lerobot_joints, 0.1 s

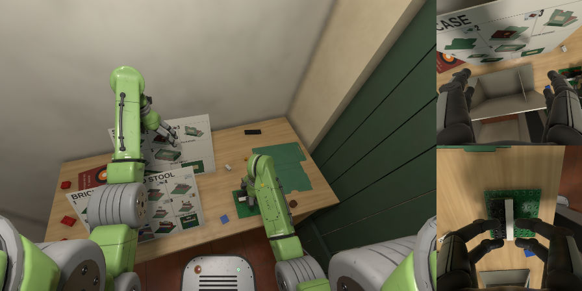R joints -11 -25 43 81 138 122 -43, 397 -138 69, 0 0 -100, -98 -19 0, 22, tips 18 -21 131, 18 17 131, -18 17 131, -18 -17 131. L joints 5 -8 88 35 67 -156 152, 518 234 303, 0 0 -100, -1 -100 0, 126, tips 18 74 147, 18 -74 147, -18 -74 147, -18 74 147. Torso joints 826. Base. Head 0 55. Camera 104 0 863, 57 0 -82, 0 -100 0
{"right_j1.pos": -10.6, "right_j2.pos": -25.0, "right_j3.pos": 42.6, "right_j4.pos": 80.8, "right_j5.pos": 138.1, "right_j6.pos": 121.8, "right_j7.pos": -42.5, "right_grip.pos": 17, "right_thumb_x.pos": 18.4, "right_thumb_y.pos": -20.9, "right_thumb_z.pos": 130.5, "right_index_x.pos": 18.4, "right_index_y.pos": 16.6, "right_index_z.pos": 130.5, "right_middle_x.pos": -18.4, "right_middle_y.pos": 16.7, "right_middle_z.pos": 130.6, "right_ring_x.pos": -18.4, "right_ring_y.pos": -16.8, "right_ring_z.pos": 130.6, "left_j1.pos": 4.9, "left_j2.pos": -7.8, "left_j3.pos": 88.3, "left_j4.pos": 35.2, "left_j5.pos": 67.4, "left_j6.pos": -156.3, "left_j7.pos": 152.1, "left_grip.pos": 100, "left_thumb_x.pos": 18.4, "left_thumb_y.pos": 74.0, "left_thumb_z.pos": 146.6, "left_index_x.pos": 18.4, "left_index_y.pos": -74.1, "left_index_z.pos": 146.5, "left_middle_x.pos": -18.4, "left_middle_y.pos": -74.1, "left_middle_z.pos": 146.5, "left_ring_x.pos": -18.4, "left_ring_y.pos": 74.1, "left_ring_z.pos": 146.5, "t1.pos": 826.3, "forward.pos": 0.0, "left.pos": 0.0, "turn_left.pos": 0.0, "pan.pos": 0.0, "tilt.pos": 55.0}

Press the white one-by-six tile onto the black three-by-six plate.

{"right_j1.pos": -10.9, "right_j2.pos": -24.5, "right_j3.pos": 41.7, "right_j4.pos": 80.4, "right_j5.pos": 138.4, "right_j6.pos": 120.7, "right_j7.pos": -41.6, "right_grip.pos": 11, "right_thumb_x.pos": 18.4, "right_thumb_y.pos": -16.8, "right_thumb_z.pos": 130.5, "right_index_x.pos": 18.4, "right_index_y.pos": 11.6, "right_index_z.pos": 130.5, "right_middle_x.pos": -18.4, "right_middle_y.pos": 11.7, "right_middle_z.pos": 130.6, "right_ring_x.pos": -18.4, "right_ring_y.pos": -11.8, "right_ring_z.pos": 130.6, "left_j1.pos": 4.9, "left_j2.pos": -7.8, "left_j3.pos": 88.3, "left_j4.pos": 35.3, "left_j5.pos": 67.4, "left_j6.pos": -156.3, "left_j7.pos": 152.1, "left_grip.pos": 100, "left_thumb_x.pos": 18.4, "left_thumb_y.pos": 74.0, "left_thumb_z.pos": 146.6, "left_index_x.pos": 18.4, "left_index_y.pos": -74.1, "left_index_z.pos": 146.5, "left_middle_x.pos": -18.4, "left_middle_y.pos": -74.1, "left_middle_z.pos": 146.5, "left_ring_x.pos": -18.4, "left_ring_y.pos": 74.1, "left_ring_z.pos": 146.5, "t1.pos": 826.3, "forward.pos": 0.1, "left.pos": 0.0, "turn_left.pos": 0.0, "pan.pos": 0.1, "tilt.pos": 55.0}
